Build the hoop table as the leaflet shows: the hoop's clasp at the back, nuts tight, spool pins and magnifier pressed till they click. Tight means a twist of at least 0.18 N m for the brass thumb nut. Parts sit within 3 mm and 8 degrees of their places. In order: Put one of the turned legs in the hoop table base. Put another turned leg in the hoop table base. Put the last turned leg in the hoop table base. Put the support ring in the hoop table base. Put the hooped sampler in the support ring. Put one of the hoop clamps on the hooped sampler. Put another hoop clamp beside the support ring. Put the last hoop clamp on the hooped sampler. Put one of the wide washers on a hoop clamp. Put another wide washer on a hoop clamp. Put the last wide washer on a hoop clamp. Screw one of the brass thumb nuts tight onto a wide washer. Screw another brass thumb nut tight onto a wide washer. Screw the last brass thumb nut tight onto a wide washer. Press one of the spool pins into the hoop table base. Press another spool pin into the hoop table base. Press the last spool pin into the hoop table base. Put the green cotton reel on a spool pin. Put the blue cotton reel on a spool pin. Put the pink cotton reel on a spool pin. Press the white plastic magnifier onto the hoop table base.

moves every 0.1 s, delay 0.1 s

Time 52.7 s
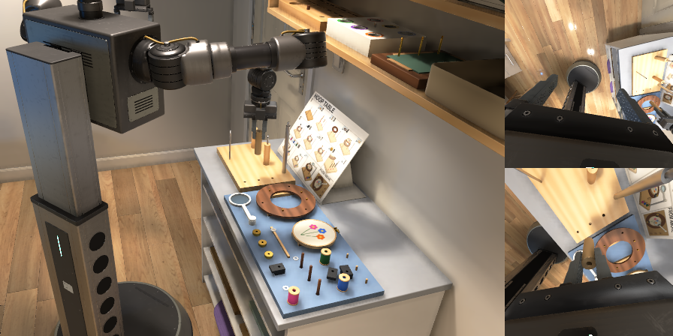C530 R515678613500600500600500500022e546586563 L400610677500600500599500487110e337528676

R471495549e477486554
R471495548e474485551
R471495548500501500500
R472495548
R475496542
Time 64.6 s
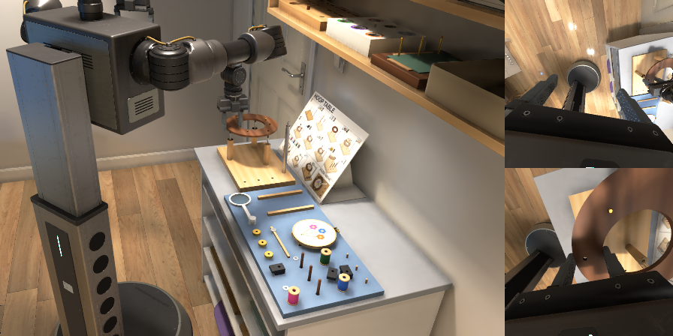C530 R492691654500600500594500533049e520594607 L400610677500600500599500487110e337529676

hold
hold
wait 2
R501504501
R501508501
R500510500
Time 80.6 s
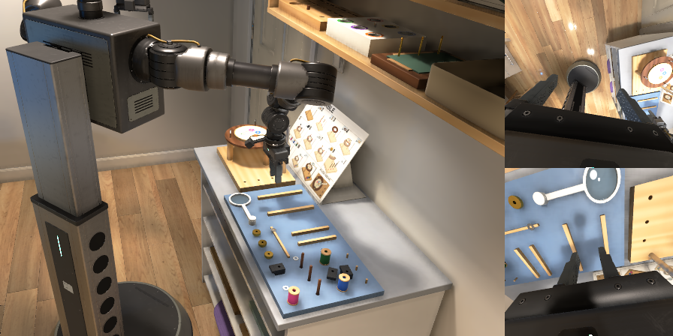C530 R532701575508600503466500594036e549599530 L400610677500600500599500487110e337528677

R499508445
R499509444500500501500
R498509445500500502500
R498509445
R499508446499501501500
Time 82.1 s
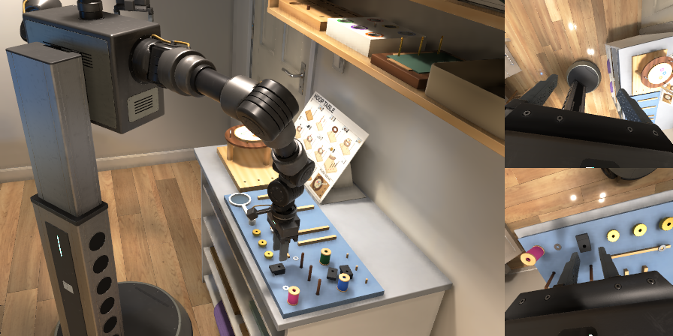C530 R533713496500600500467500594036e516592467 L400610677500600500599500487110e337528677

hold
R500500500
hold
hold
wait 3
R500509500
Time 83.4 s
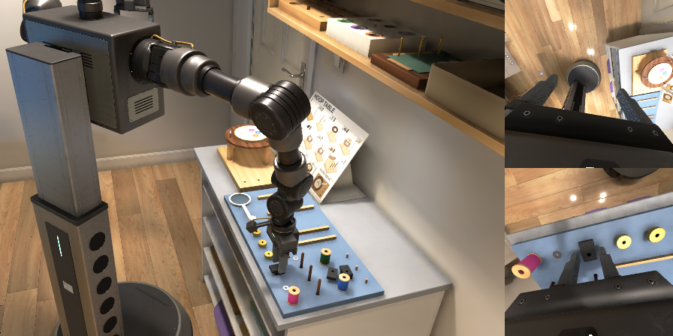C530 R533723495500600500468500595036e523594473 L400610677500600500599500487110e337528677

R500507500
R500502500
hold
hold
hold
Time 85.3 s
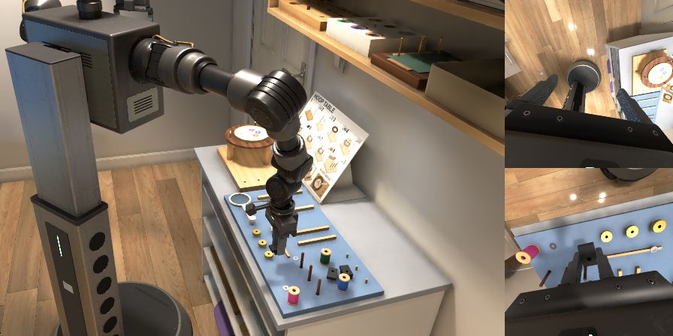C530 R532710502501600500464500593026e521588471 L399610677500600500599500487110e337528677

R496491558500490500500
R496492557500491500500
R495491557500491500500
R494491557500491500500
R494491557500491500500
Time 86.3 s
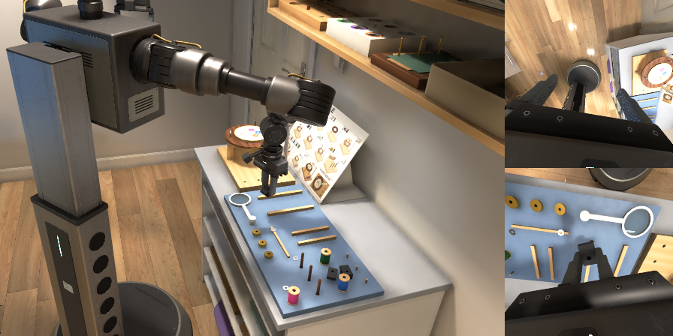C530 R526701562500600500435500576025e544603509 L400610677500600500599500487110e337528677

R494491557500491500500
R495491557500491500500
R495491557500491500500
R495492557500491500500e501493559
R495492556500491500500e498485558
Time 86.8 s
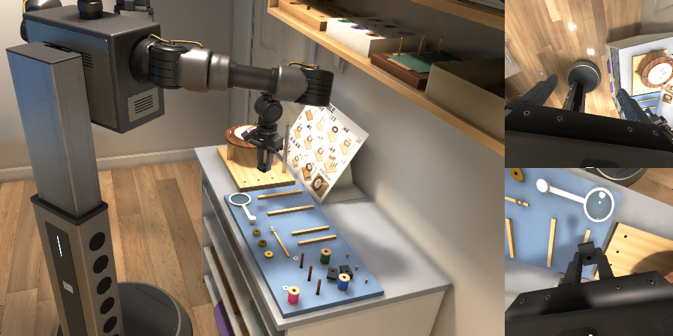C530 R522696592500600500423500564025e549604540 L400610677500600500599500487110e337528677

R496492556501491500500e493486558
R496492557501491500500
R496493557500490500500
R496494557500490500500
R496495557501491499500
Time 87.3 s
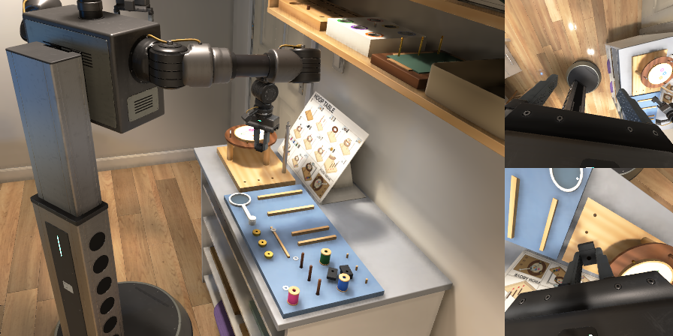C530 R519692621500600499413500550025e544599569 L400610677500600500599500487110e337528677

R496495557501491499500
R496496557500491500500
R496497557500491500500
R497497557501491500500
R497497557501491499500
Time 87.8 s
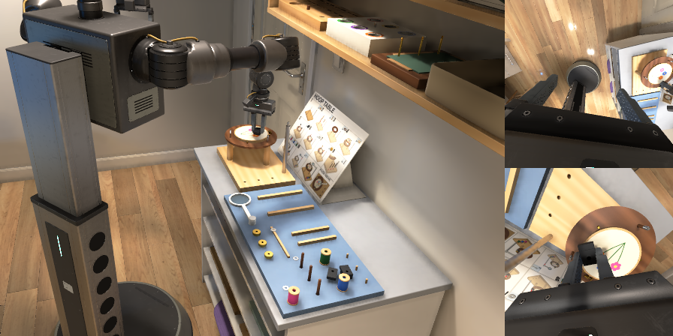C530 R517690651499600499406500535025e531598595 L400610677500600500599500487110e337528677

R498498555501491499500
R498498549500492499500
R498499541500493499500
R498499531501495499500
R500499521501497499500
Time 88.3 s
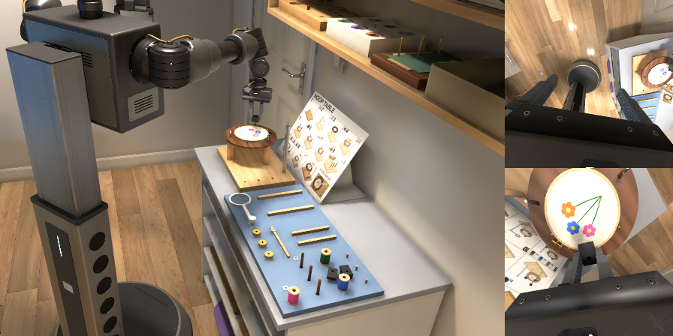C530 R515689677500600499402500521025e506600619 L400610677500600500599500487110e337528677

R501499511500498500500
hold
hold
hold
hold
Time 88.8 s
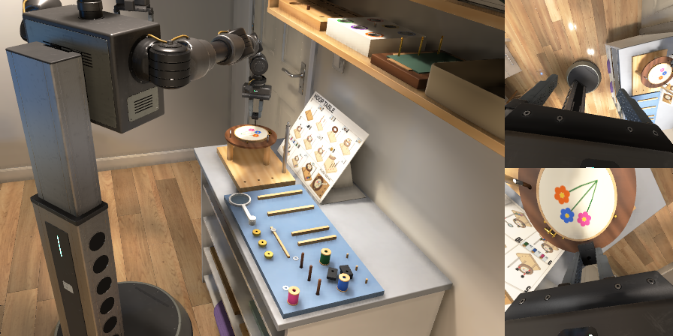C530 R515689681500600500402500519025e494603625 L400610677500600500599500487110e337528677

hold
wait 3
R500504500500502500500
R500507499500504500500
R500509499
R501508500
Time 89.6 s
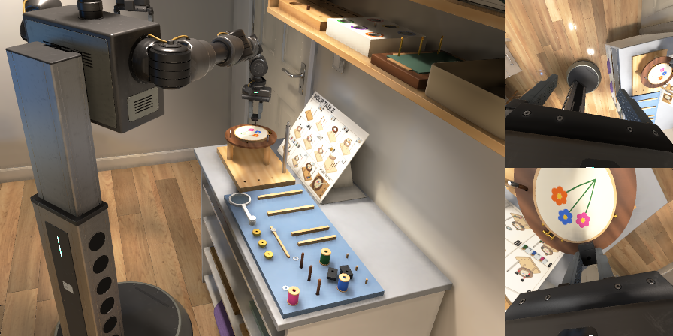C530 R515691681500600500402500522025e493604625 L400610677500600500599500487110e337528677

Re501501499
R500501500
hold
hold
R500508500
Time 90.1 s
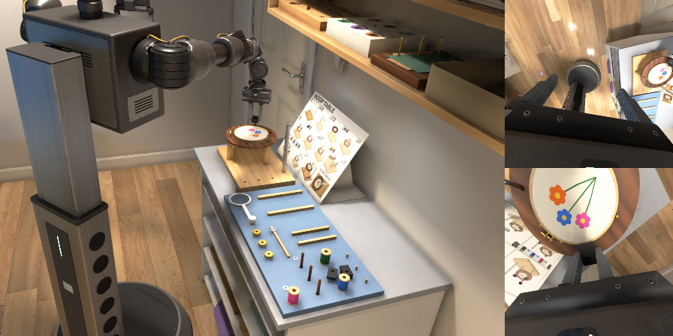C530 R515693681500600500402500522025e493605625 L400610677500600500599500487110e337528677

R500516500
R499517500
R500513500
R500513500
hold
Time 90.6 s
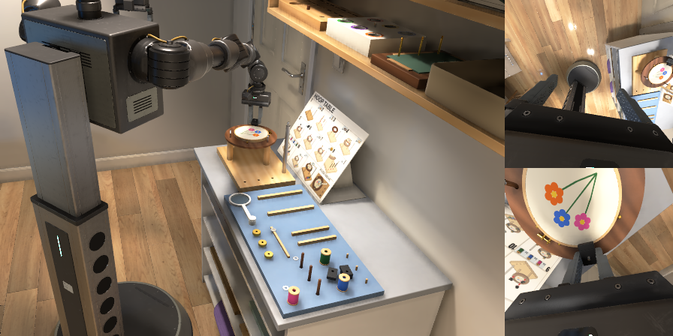C530 R515696681501600500402501522025e490609626 L399609677500600500599500487110e337528677

hold
hold
R499509500
R499505500
R500502500e503500498
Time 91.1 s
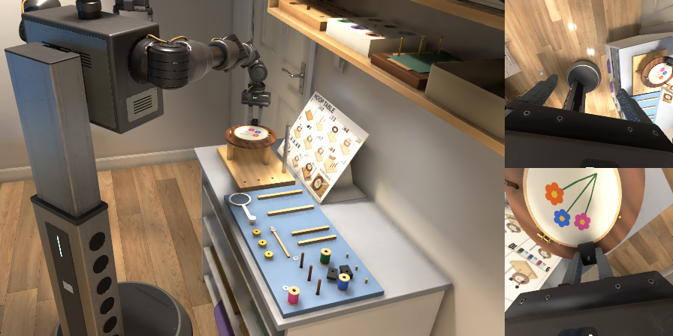C530 R515696681501600499402501522025e490609626 L399610677500600500599500487110e337528677

R500499500e504498499
R500498500e503498499
Re502498499
hold
hold
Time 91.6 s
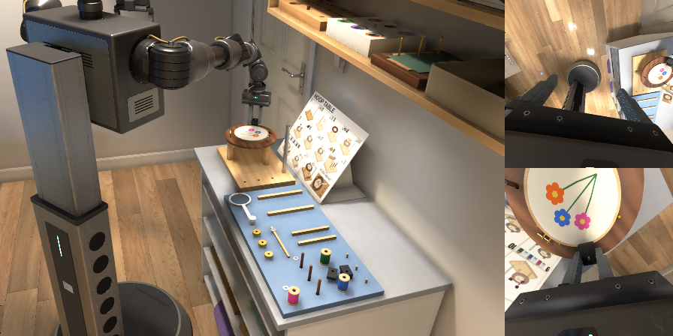C530 R515696681500600500402500522025e492608625 L400610677500600500599500487110e337528676

hold
R500502500
R500504500
R500505500
R500504500
hold
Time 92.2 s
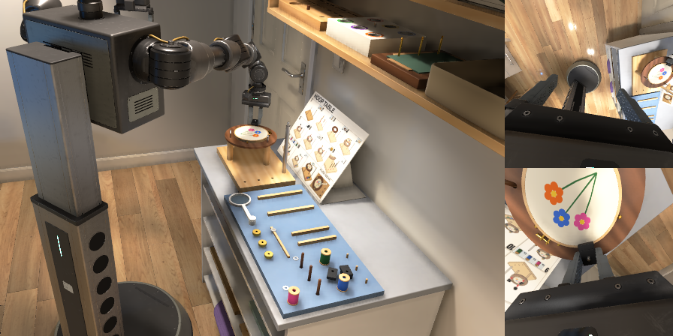C530 R515697681500600500402500522025e491609625 L400610677500600500599500487110e337528677

hold
hold
R500502499
R500504499
R500505500
R500504500
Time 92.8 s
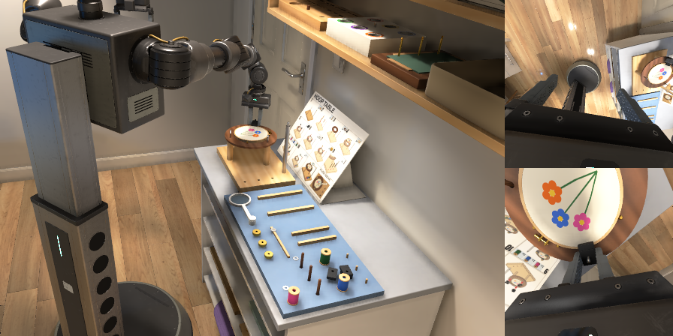C530 R515698681500600500402500522025e490610625 L400610677500600500599500487110e337528677

hold
R500504500
hold
hold
R500504500500500500511
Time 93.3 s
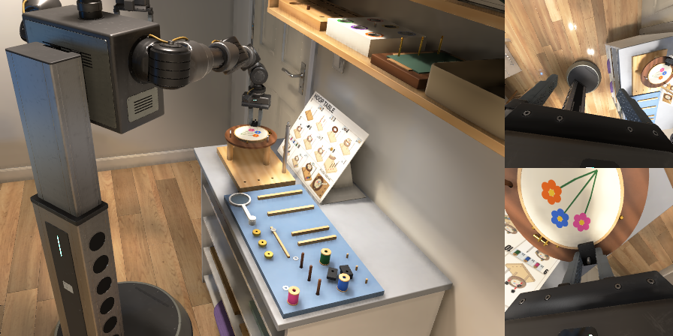C530 R515699681500600500402500522025e490611626 L399610677500600500599500487110e337528677

hold
hold
hold
hold
hold
hold
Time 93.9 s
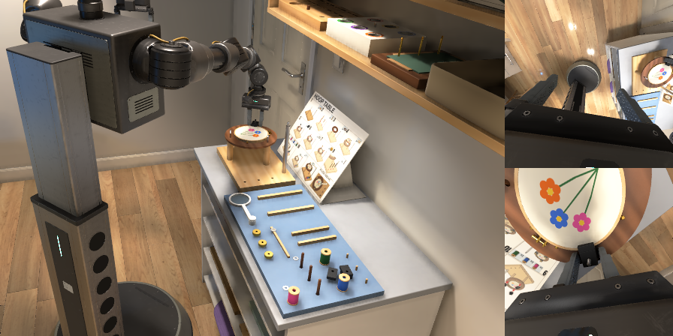C530 R515700681500600499402500522036e490612625 L400610677500600500599500487110e337528677

hold
R500491492e526483491
R499481484e549468480
R500480474
R498491462
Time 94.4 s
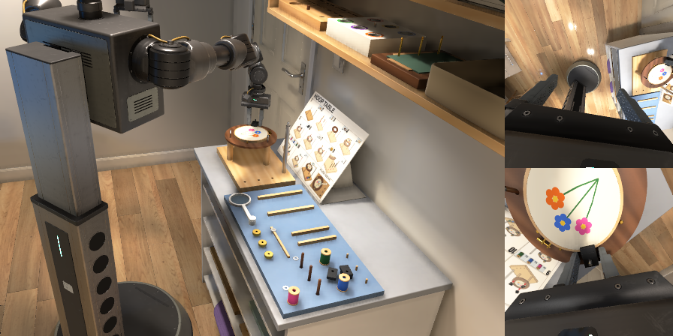C530 R514696678500600500403500522036e500605622 L399610678500600500599500487110e337528677

R497498454
R496500449500501500500
R496502445
R497503443
R498503442
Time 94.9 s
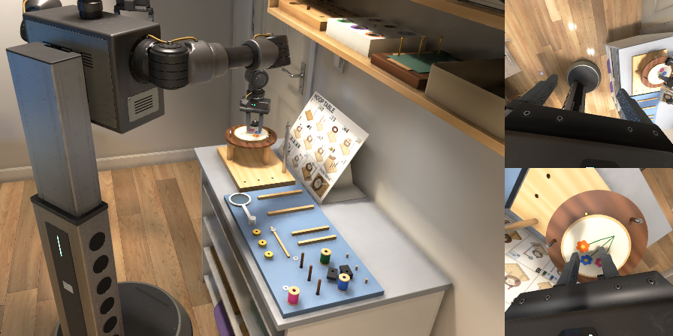C530 R513694655501600500403501523036e526600601 L400610677500600500599500487110e337528677

R500503442
R502504443499501501500
R504505443
R506505444
R509505445
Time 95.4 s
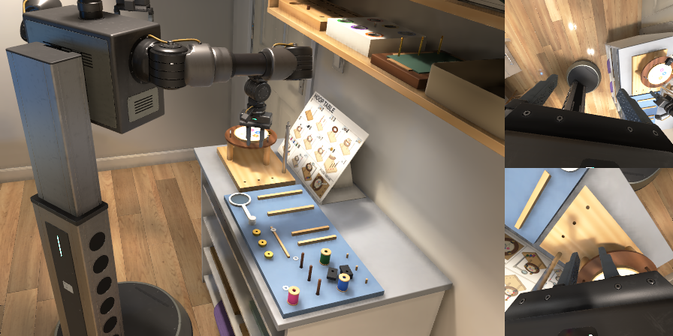C530 R515696625501600500403501524036e541601577 L400610677500600500599500487110e337528677

R512506445
R515506446500501501500e511499447
R517506447
R519507448
R521508448
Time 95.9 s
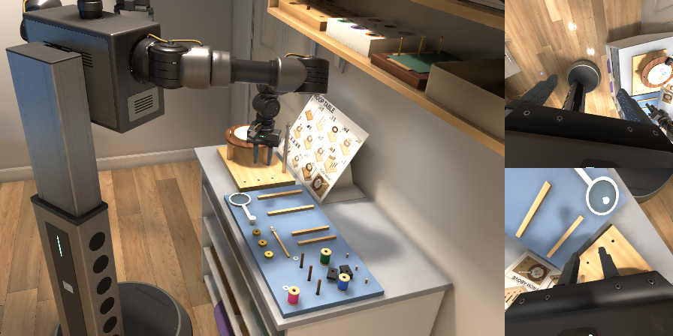C530 R522699597500600500403500525036e549602550 L400610677500600500599500487110e337528677

R521507448
R522507449
R522507450
R522507450500501499500
R522506449
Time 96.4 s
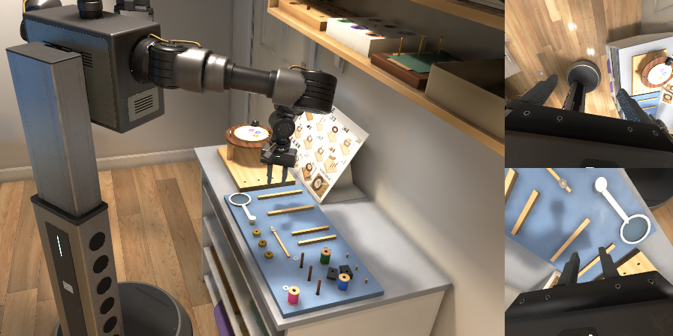C530 R534703571499600500403499524036e547602520 L400610677500600500599500487110e337528677

R522507449
R522507450500501500500
R522507449
R522507449
R521507450
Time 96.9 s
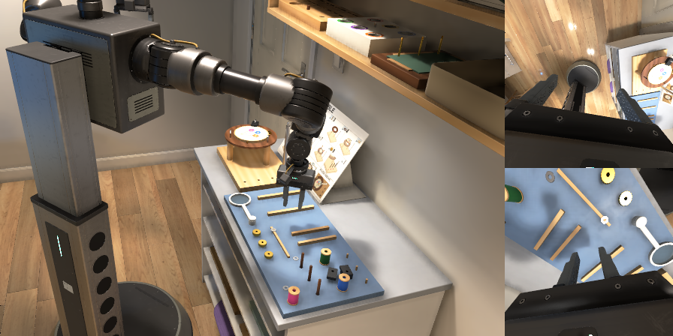C530 R546706544500600500403500526036e539599496 L400610677500600500599500487110e337528677

R521507450
R522507449
R522506449500501500500e486498483
R522506449e489499485
R521507450e492499490
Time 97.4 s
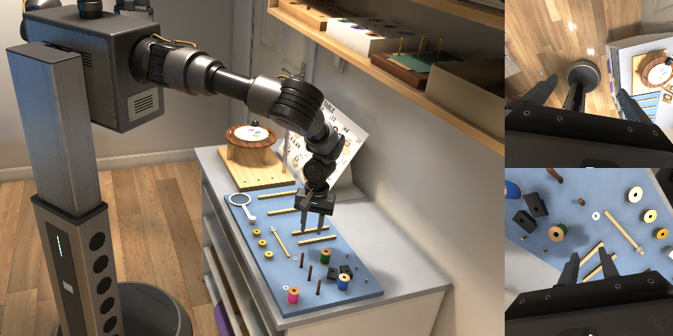C530 R558710518500600500404500526036e532596484 L400610677500600500599500487110e337528677

R520506453e496499495
R518505459
R515504467
R511503476
R507502484
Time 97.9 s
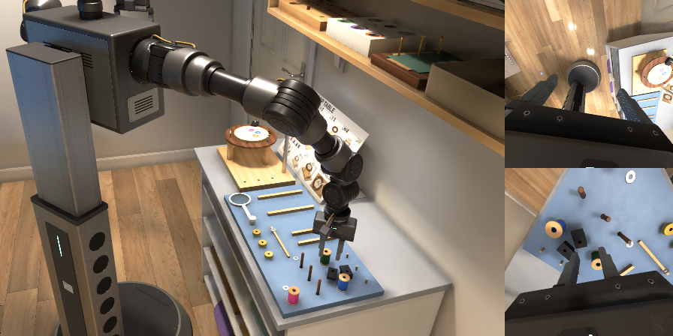C530 R569713495500600500404500527036e530596482 L400610677500600500599500487110e337528676

R503501492
hold
hold
hold
hold
hold
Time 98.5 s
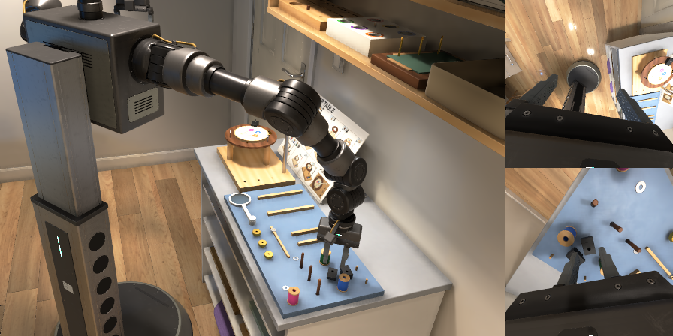C530 R571714491500600500404500527036e531596482 L400610677500600500599500487110e337528677

hold
R500500500500501500496
R499500500
hold
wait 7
R501509500
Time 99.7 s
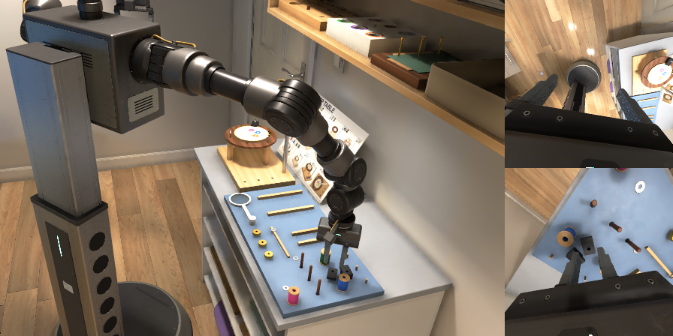C530 R570714491500600500404500528032e531596482 L400610677500600500599500487110e337528677

R501518500
R501522500
R501521500
R499517500
R499513500
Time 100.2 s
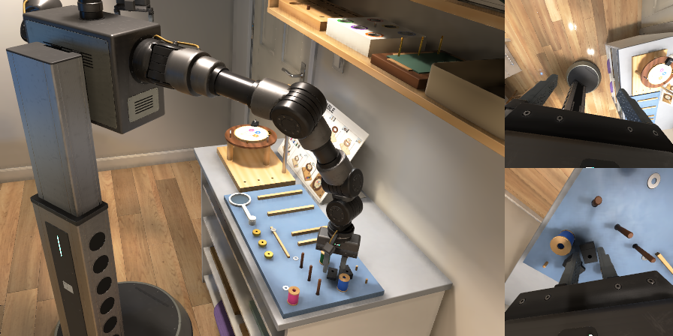C530 R571723491499600500404500528032e535600489 L400610677500600500599500487110e337528677

hold
hold
R500500500
hold
hold
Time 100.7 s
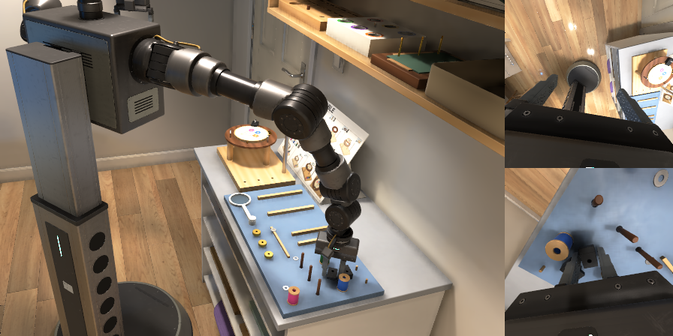C530 R571726491500600500404500528032e536602491 L400610677500600500599500487110e337528677

R500499500500500500468
hold
hold
hold
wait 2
R499486501
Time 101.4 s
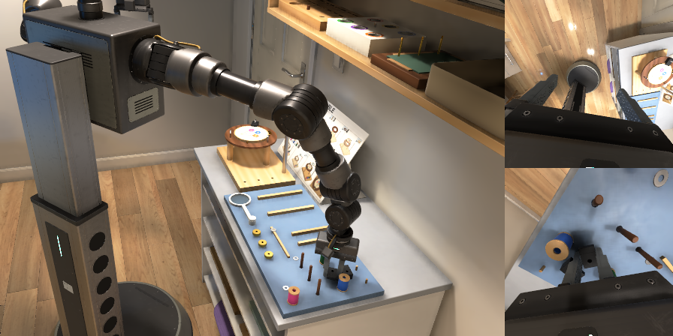C530 R571726491500600500404500528025e536602491 L400610677500600500599500487110e337528677

R499470503500499500500
R494463511500495500500
R489465523500490500500
R484474537500486500500
R480484547500483501500
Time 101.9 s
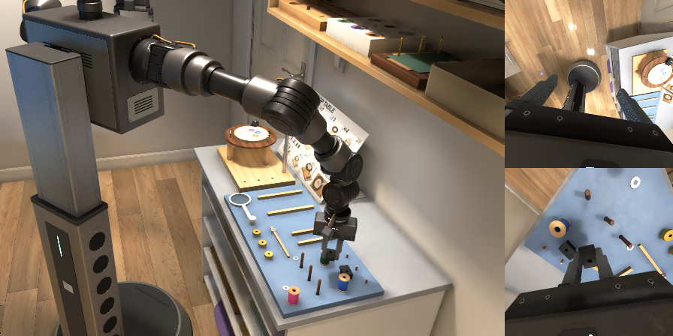C530 R568711497501600500402501518025e530595481 L399610677500600500599500487110e337528677

R478491552499481501500
R478493551500481500500
R478493551500480500500
R477492551500481500500
R477492551500481501500
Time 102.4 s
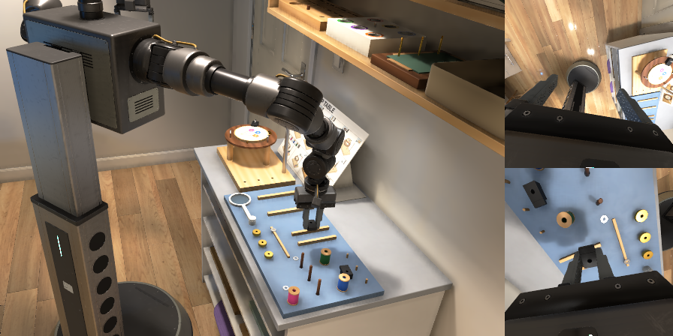C530 R556706524501600500401501484025e532595483 L400610677500600500599500487110e337528677

R478493551500481501500
R479493551500481501500
R478492550500481500500
R478492551500481500500
R478492550500481500500
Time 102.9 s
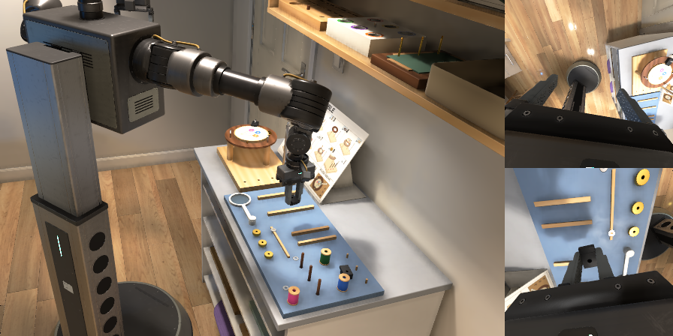C530 R543702550500600500413500451025e540599497 L400610677500600500599500487110e337528676

R478492551500481500500e518506546
R477492551500481500500
R478492551500481500500
R478493550500481501500
R478492551500481501500
